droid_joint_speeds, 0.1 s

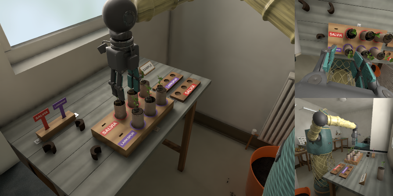R joints 113 24 79 107 109 83 -94, 646 62 1063, 0 0 -100, -12 -99 0, 52. Torso joints 613. Camera 258 434 1451, 49 -61 -62, -78 -62 0

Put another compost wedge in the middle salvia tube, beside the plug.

[-0.08, -0.42, -0.10, -0.52, 0.02, -0.09, 0.54, 0.53, 0.001]
